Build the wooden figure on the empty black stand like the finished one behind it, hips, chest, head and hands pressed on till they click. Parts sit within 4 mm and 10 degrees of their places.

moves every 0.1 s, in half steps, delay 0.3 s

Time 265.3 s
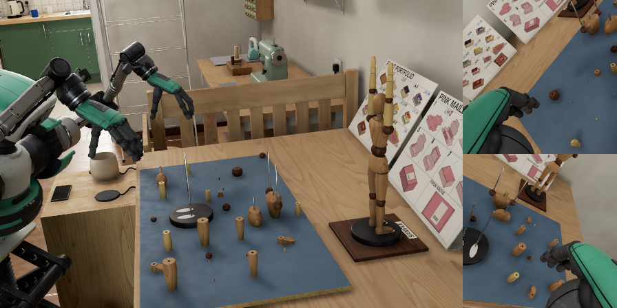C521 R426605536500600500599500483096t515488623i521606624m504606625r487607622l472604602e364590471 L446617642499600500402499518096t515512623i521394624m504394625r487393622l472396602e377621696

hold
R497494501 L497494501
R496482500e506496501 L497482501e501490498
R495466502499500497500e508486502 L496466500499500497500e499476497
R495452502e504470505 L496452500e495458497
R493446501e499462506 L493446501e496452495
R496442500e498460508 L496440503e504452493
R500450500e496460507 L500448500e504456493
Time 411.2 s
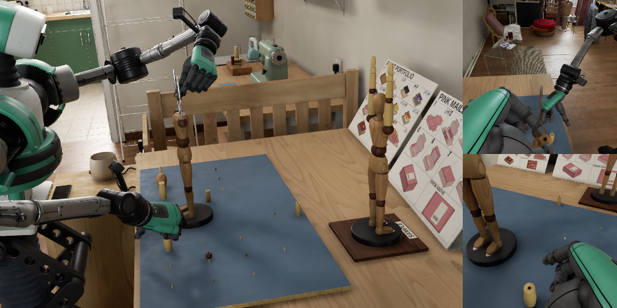C521 R451650523480581555594501534071t515488623i515605624m506544575r490540570l479538561e391582423 L464581566441579480467499594003t515467624i516442625m507455563r490457556l478458551e420574640

Rt500513500i500487500r500500499 L500516500
Rt500511500i500488500 L500516500
Rt500512500i500488500 L500518500
Rt500514500i500487500 L500520500
Rt500513500i500488500 L500522500498500499500
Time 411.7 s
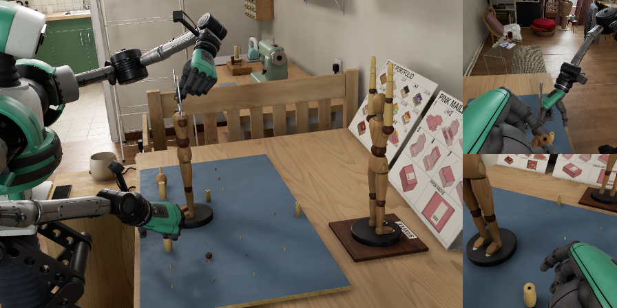C521 R451650523480581555594501534047t515504624i515588625m506543575r490540567l479539560e391582423 L464583566441579480467499594003t515467624i516442625m507455563r490457556l478458551e419576641

Rt500510500i500495500 L500524500
Rt500502500i500495500 L500520500
Rt500501500 L500512500t501490497i502509497
L500504500t500497499i500503499
Rt500506499i500494499m500500498r500500498l500500499 Lt500501500i500499500
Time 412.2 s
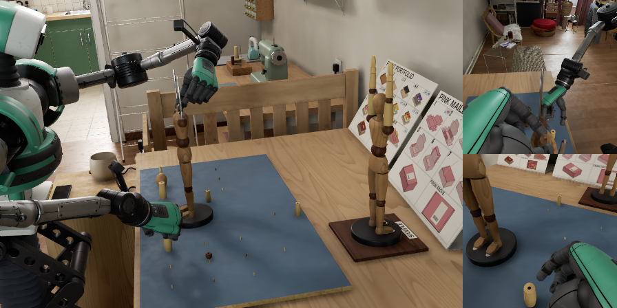C521 R451650523480581555594501534024t515520625i515574625m506543574r490540567l479539560e391582423 L464589566442579480467500594003t515467624i516442625m507455563r490457556l478458551e419579642

Rt500501500i500499500m500501500r500500499 Lt500501500i499499500
Rt500505499i500495499m500500499r500500499 Lt500502500i500498500
Rt500499500i500502500m500500501r500500501 Lt500502500i500498500
Rl500500501 Lt500505500i499495500m500500502r500501501l500501501
L498500499t500503500i499495500r500501502
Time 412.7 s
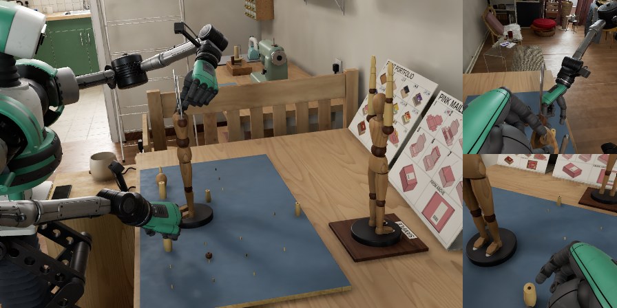C521 R451650523480581555594501534020t515522624i515570625m506544574r490540565l478539559e391582423 L464590566442579480467500594006t515469624i516440626m507455563r490457556l478458551e419580642

Lm500501507r500502506l501502505
Lm500501504r500501504l501501504
Rl501500500 Lm500501507l501502504
Lm500500505r500501505l501502503
Lm499500505
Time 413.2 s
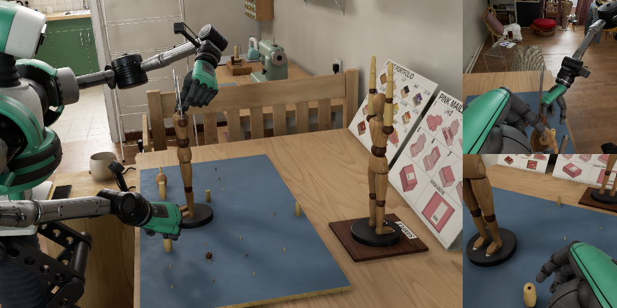C521 R451650523480581555594501534020t515522624i516571625m506543574r490540566l478539560e391582423 L464590566442579480467500594012t515472624i515434625m507456568r490459560l479460555e419580642

Lr500500504l500500502
hold
Lm500500501l500499501
L504494502r500500501
L509486505l500499501
L517476507
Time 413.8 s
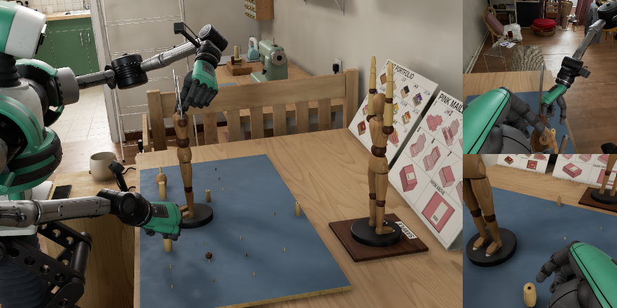C521 R451650523480581555594501534021t515522624i516571625m506543574r490540566l479539560e391582423 L464590566442579480467500594012t515473624i515434626m506457574r490460565l479462558e419580642

L521472507l500500501
L520474513501500498500t500505500i500495500
L516484522504498493500t500511500i500489500
L508504540505498487500t500513500i500487500
L500528564508498481500t500509500i500491500e470502548
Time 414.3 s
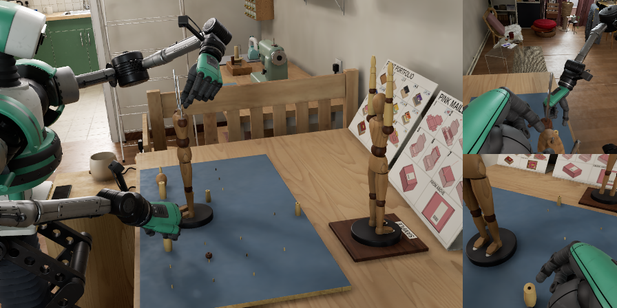C521 R451650523480581555594501534021t515522624i516571625m506543574r490540566l479539560e391582423 L468585568442579480467500594013t515473624i515433626m506457574r490460566l479461560e421577638

L490550579509498480500
L482562585509498478500
L475574582508500477500
L469578576508502477500
L463582571509502480500e425528565
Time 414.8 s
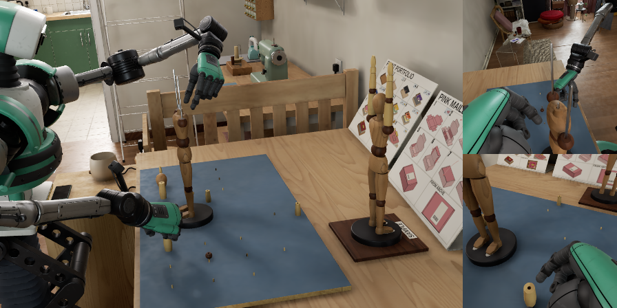C521 R451650523480581555594501534021t515522624i516571625m506543574r490540566l479539560e391582423 L468593583455588484465499594032t515485624i515421626m506456574r490460566l479461560e413579650

L458584566509502480500e424522557
L454586562508502481500
L450588557508502481500
L445588552508502481500
L444590550507502483500
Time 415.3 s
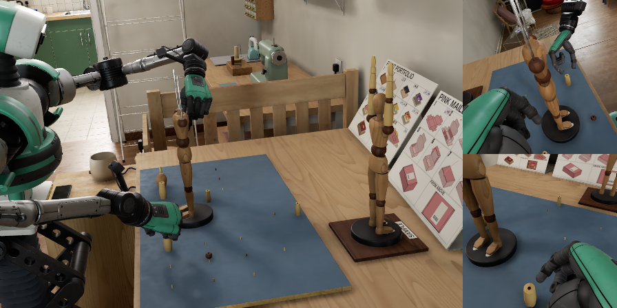C521 R451650523480581555594501534021t515522624i516571625m506543574r490540566l479539560e391582423 L459614601472595490466500594032t515486624i515421626m506456574r490460566l479461560e394586666

L443590549506502485500
L443588549506500485500
L446582546505500487500
L453574545503500490500
L464558538504500493500
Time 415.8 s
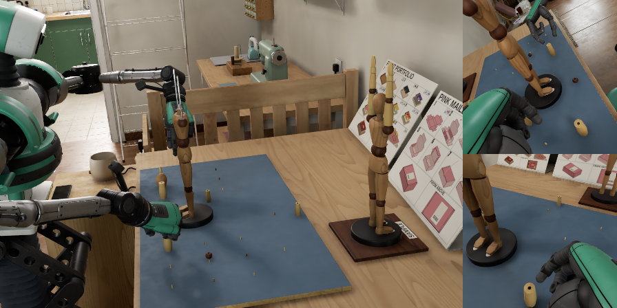C521 R451650523480581555594501534021t515522624i516571625m506543574r490540566l479539560e391582423 L446637614487599495467500594032t515486624i515421626m506456574r490460566l479461560e371590675

L476538528
L488520514501500498500
hold
hold
L500498500
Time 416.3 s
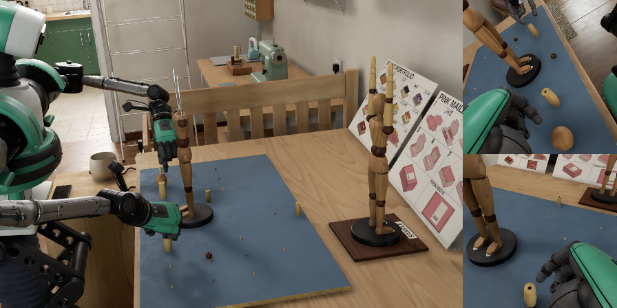C521 R451650523480581555594501534021t515522624i516571625m506543574r490540566l479539560e391582423 L438650623492600497467500594032t515486624i515421626m506456574r490460566l479461560e359588676

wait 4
L502500501
hold
hold
hold
Lt500501500i500498500m500500501
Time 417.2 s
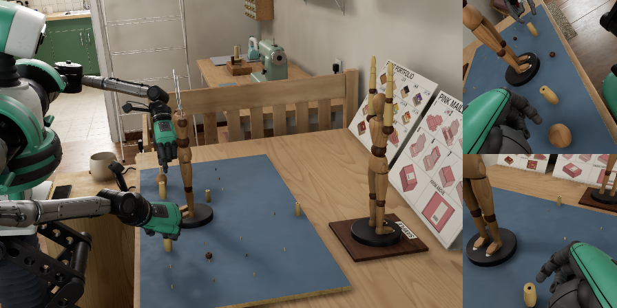C521 R451650523480581555594501534021t515522624i516571625m506543574r490540566l479539560e391582423 L438651623492600497467500594032t515486624i515421626m506456574r490460566l479461560e360588676

Lt500506501i502492501m500499512
Lt500516501i505483501m499486535
Lt500522499i506481500m499463547
Lt500520498i506483498m500442538
Li505489498m501450518
Lm501470503
Lm501489499
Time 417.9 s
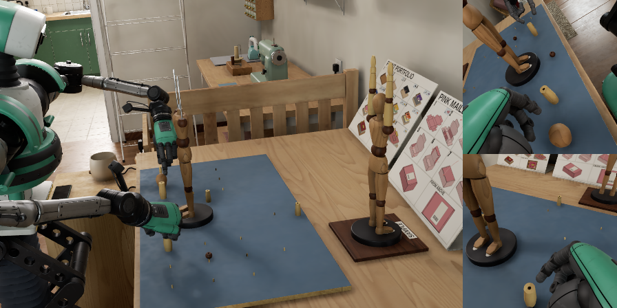C521 R451650523480581555594501534021t515522624i516571625m506543574r490540566l479539560e391582423 L438651623492600497467500594079t515506624i521400626m505425622r490460566l479461560e360588676

hold
Lt500501500
Lt500494501i500502500m500502500
L499500497t500489501i500508500m500508500
L497500496t500487501i500511500m500512500
L496504491t500489501m500512500
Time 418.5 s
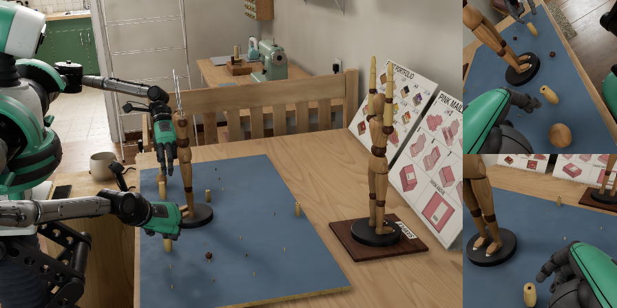C521 R451650523480581555594501534021t515522624i516571625m506543574r490540566l479539560e391582423 L438651623492600497467500594096t515512623i524396625m506394625r490460566l479461560e360588676

L492510489i500509499m500512500
L491516486i500512500m500512500
L491520486t500499498i500512500m500512500
L492522489t500494499i500506500m500505500
L495522493t500491499i500503500m500504500
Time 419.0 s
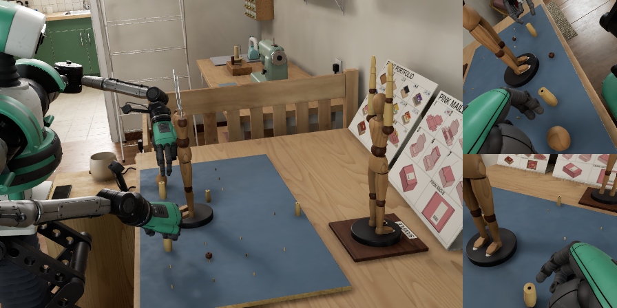C521 R451650523480581555594501534021t515522624i516571625m506543574r490540566l479539560e391582423 L437652621492600497467500594070t515496626i524411625m506410625r490460566l479461560e359588676

L499518497t500499500i500502500
L500514500501500498500t501488499i499510499m500510498r500500498l500500498
L500510500t500497500i500504500m500504500r500500499l501500500
L500508500t500495500i500503500m500504500r499500500
Lm500499501r500500501l500500501
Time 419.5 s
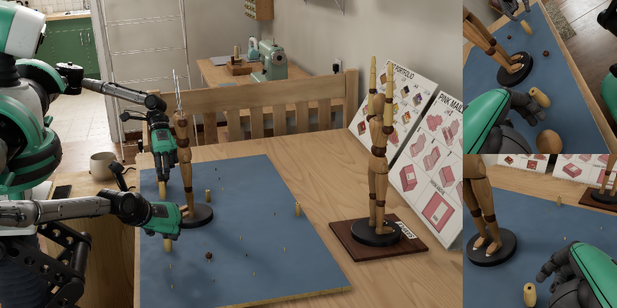C521 R451650523480581555594501534021t515522624i516571625m506543574r490540566l479539560e391582423 L436657619492600497467500594055t515490624i524421625m506420625r490460566l479461560e360589676

Lt501486498i500506499m500506498r500500499l500500499
Lt500499500i500501500m500501500r501500500l500499500
Lt500495500i500504500m500504500l501500500
Lt499498501i500503501m500503501r500500501l500500501
Lt500496500
